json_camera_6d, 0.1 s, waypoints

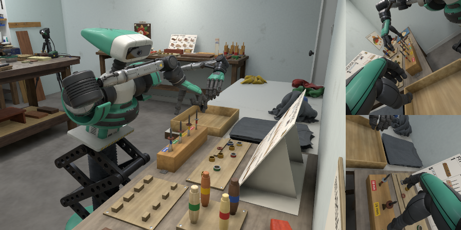R 69 -18 1171, 1 95 32, 92 -13 37, 96, tips 17 -11 124, 23 103 125, 5 101 126, -10 40 66, -21 39 60. L 184 -90 1446, -13 99 0, 35 5 93, 34, tips 15 -22 125, 21 -71 125, 4 -71 126, -12 -72 122, -27 -74 109. Base. Camera 524, 0 -95 -32
{"right": {"position": [0.069, -0.018, 1.171], "rotation": [-0.387, -0.294, 0.874, 0.922, -0.129, 0.365], "gripper": 0.096, "thumb": [0.017, -0.011, 0.124], "index": [0.023, 0.103, 0.125], "middle": [0.005, 0.101, 0.126], "ring": [-0.010, 0.040, 0.066], "little": [-0.021, 0.039, 0.060]}, "left": {"position": [0.184, -0.090, 1.446], "rotation": [-0.927, -0.119, 0.357, 0.353, 0.047, 0.934], "gripper": 0.034, "thumb": [0.015, -0.022, 0.125], "index": [0.021, -0.071, 0.125], "middle": [0.004, -0.071, 0.126], "ring": [-0.012, -0.072, 0.122], "little": [-0.027, -0.074, 0.109]}, "base": [0.000, 0.000, 0.000]}

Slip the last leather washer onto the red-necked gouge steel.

{"right": {"position": [0.069, -0.018, 1.171], "rotation": [-0.387, -0.294, 0.874, 0.922, -0.129, 0.365], "gripper": 0.096, "thumb": [0.015, -0.009, 0.124], "index": [0.024, 0.098, 0.125], "middle": [0.007, 0.102, 0.125], "ring": [-0.009, 0.040, 0.065], "little": [-0.021, 0.039, 0.059]}, "left": {"position": [0.184, -0.090, 1.445], "rotation": [-0.929, -0.117, 0.352, 0.349, 0.044, 0.936], "gripper": 0.034, "thumb": [0.015, -0.022, 0.125], "index": [0.021, -0.072, 0.125], "middle": [0.004, -0.071, 0.126], "ring": [-0.012, -0.072, 0.122], "little": [-0.027, -0.075, 0.109]}, "base": [0.000, 0.000, 0.001]}
